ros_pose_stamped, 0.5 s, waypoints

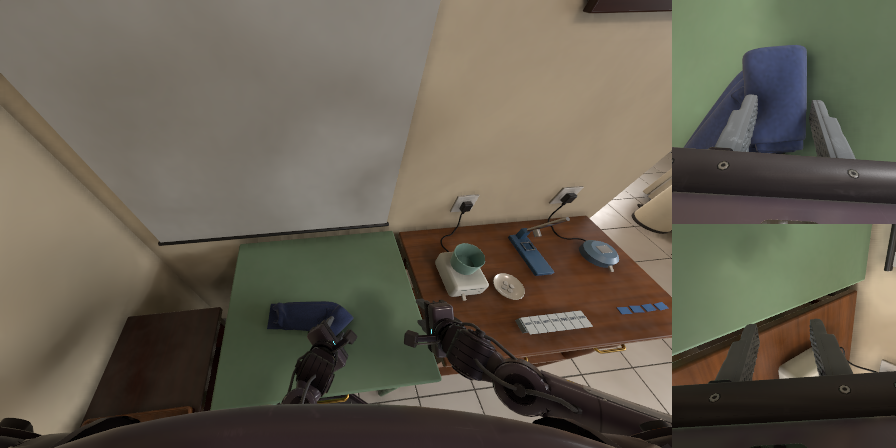R 366 -229 916, 64 7 -77, 76 9 64, 45. L 357 1 813, 67 -20 -72, -67 -57 -47, 46. Base. Head 0 50. Camera 130 -2 1562, 64 0 -76, 0 -100 0
right_pose: {position: {x: 0.3662, y: -0.2294, z: 0.9156}, orientation: {x: 0.625, y: 0.702, z: 0.255, w: 0.227}}
right_gripper: {position: 0.0451}
left_pose: {position: {x: 0.3567, y: 0.0010, z: 0.8125}, orientation: {x: -0.806, y: 0.456, z: -0.368, w: 0.082}}
left_gripper: {position: 0.0465}
base: {forward: 0.0000, left: 0.0000, turn_left: 0.000}
head: {pan: 0.002, tilt: 0.869}

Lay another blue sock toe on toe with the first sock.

right_pose: {position: {x: 0.3662, y: -0.2296, z: 0.9156}, orientation: {x: 0.625, y: 0.702, z: 0.255, w: 0.227}}
left_pose: {position: {x: 0.3599, y: 0.0027, z: 0.8044}, orientation: {x: -0.805, y: 0.456, z: -0.370, w: 0.084}}
left_gripper: {position: 0.0128}
base: {forward: -0.0001, left: -0.0001, turn_left: 0.000}
